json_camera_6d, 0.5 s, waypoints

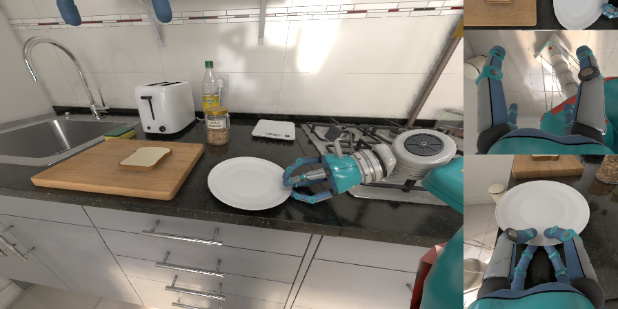R 132 66 361, -86 30 41, 49 26 83, 20, tips 0 -17 123, 16 0 123, 0 17 123, -17 0 123. L -125 -120 115, 0 88 48, 80 -29 53, 126, tips 0 73 123, 73 0 123, 0 -73 123, -73 0 123. Camera 255, 0 -88 -48
{"right": {"position": [0.132, 0.066, 0.361], "rotation": [-0.144, -0.918, 0.369, 0.488, 0.259, 0.834], "gripper": 0.020, "thumb": [0.000, -0.017, 0.123], "index": [0.016, 0.000, 0.123], "middle": [0.000, 0.017, 0.123], "ring": [-0.017, 0.000, 0.123]}, "left": {"position": [-0.125, -0.120, 0.115], "rotation": [-0.600, -0.385, 0.702, 0.800, -0.289, 0.525], "gripper": 0.126, "thumb": [0.000, 0.073, 0.123], "index": [0.073, 0.000, 0.123], "middle": [0.000, -0.073, 0.123], "ring": [-0.073, 0.000, 0.123]}}

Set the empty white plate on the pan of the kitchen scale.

{"right": {"position": [0.030, 0.051, 0.382], "rotation": [-0.150, -0.917, 0.370, 0.484, 0.258, 0.836], "gripper": 0.020, "thumb": [0.000, -0.017, 0.123], "index": [0.017, 0.000, 0.123], "middle": [0.000, 0.016, 0.123], "ring": [-0.017, 0.000, 0.123]}, "left": {"position": [-0.126, -0.120, 0.115], "rotation": [-0.600, -0.386, 0.701, 0.800, -0.289, 0.525], "gripper": 0.126, "thumb": [0.000, 0.073, 0.123], "index": [0.073, 0.000, 0.123], "middle": [0.000, -0.073, 0.123], "ring": [-0.073, 0.000, 0.123]}}
